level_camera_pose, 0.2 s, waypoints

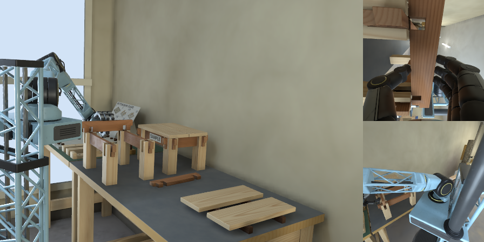R -407 333 1942, 54 -2 -84, -1 -100 2, 54, tips 0 -41 176, 30 36 178, 0 36 178, -30 36 178. Base. Camera 565, 1 15 99, 100 -5 0
R398583735554498416499400502054t500500500i500500500m500500500r500500500 B500500500

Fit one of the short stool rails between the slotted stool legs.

R398585735554498416499400502039t500529492i500485496m500485496r500484496
